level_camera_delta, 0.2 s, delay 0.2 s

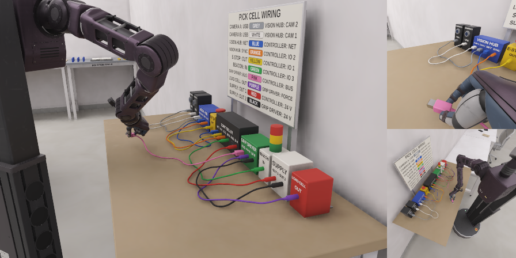R -235 367 1122, -43 81 40, 68 -1 73, 5, tips 13 27 104, 13 50 106, 6 38 54, -8 34 48, -18 34 44. Base. Camera 417, -1 30 95, 100 2 0

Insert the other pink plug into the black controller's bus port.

R598469526501552500495t502523491i504476489m500500499r499501499l500500500 B500500500
